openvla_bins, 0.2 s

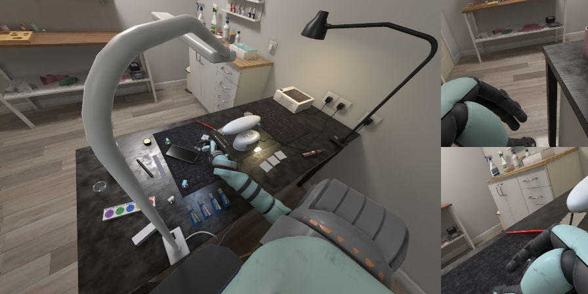R -100 -8 670, -87 -7 48, 41 -65 64, 10, tips 12 23 105, 13 55 105, 6 37 62. L -505 291 288, 28 25 93, 76 53 -37, 17, tips 13 -24 104, 20 -54 105, 6 -54 106. Base. Head -40 41. Camera 578, 11 -66 -74

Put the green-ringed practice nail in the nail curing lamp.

94 121 138 129 116 113 33 128 128 128 128 128 128 128 128 128 128 128 128 128 128 128 55 128 128 128 128 128 128 128 128 128 128 128 128 128 128
